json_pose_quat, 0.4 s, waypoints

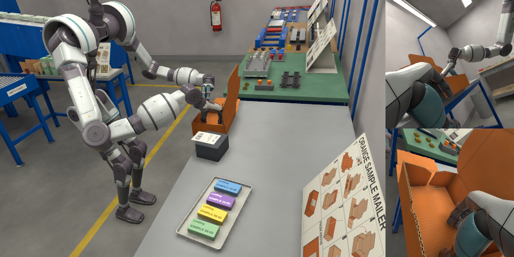R 687 -56 823, 0 0 -100, 70 71 0, 56, tips 21 20 153, 30 96 154, 6 96 154. L 541 249 796, 15 -77 -62, -30 56 -77, 53, tips 21 -21 153, 30 -95 154, 6 -94 155. Base. Camera 1089 -1250 1565, -34 79 -51, 93 34 -10
{"right": {"position": [0.687, -0.056, 0.823], "rotation": [0.000, 0.379, 0.925, 0.001], "gripper": 0.056, "thumb": [0.021, 0.020, 0.153], "index": [0.030, 0.096, 0.154], "middle": [0.006, 0.096, 0.154]}, "left": {"position": [0.541, 0.249, 0.796], "rotation": [0.001, 0.169, -0.884, 0.435], "gripper": 0.053, "thumb": [0.021, -0.021, 0.153], "index": [0.030, -0.095, 0.154], "middle": [0.006, -0.094, 0.155]}, "base": [0.000, 0.000, 0.000]}

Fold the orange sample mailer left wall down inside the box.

{"right": {"position": [0.686, -0.057, 0.811], "rotation": [0.003, 0.379, 0.925, 0.001], "gripper": 0.058, "thumb": [0.023, 0.019, 0.154], "index": [0.031, 0.097, 0.155], "middle": [0.006, 0.097, 0.155]}, "left": {"position": [0.568, 0.242, 0.714], "rotation": [-0.087, 0.149, -0.831, 0.528], "gripper": 0.052, "thumb": [0.021, -0.022, 0.153]}}
